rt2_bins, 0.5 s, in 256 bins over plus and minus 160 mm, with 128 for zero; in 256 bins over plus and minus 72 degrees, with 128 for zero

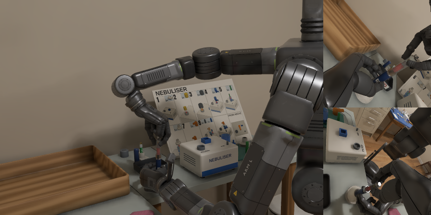R 475 -63 163, 0 -1 -100, -98 -21 0, 7, tips 14 35 124, 24 58 125, 6 57 125, -10 43 56, -22 42 51. L 479 -56 69, 16 -98 -10, -99 -16 0, 13, tips 16 -32 124, 25 -59 126, 7 -60 125, -10 -43 56, -22 -42 51. Base. Camera -38 1088 600, 38 -89 -25, -92 -38 -5

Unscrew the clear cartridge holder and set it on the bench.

0 128 127 133 129 128 128 255 128 128 128 128 128 128 128 128 128 128 128 128 128 128 128 128 127 128 128 128 128 254 128 128 128 128 128 128 128 128 128 128 128 128 128 128 128 128 128 128
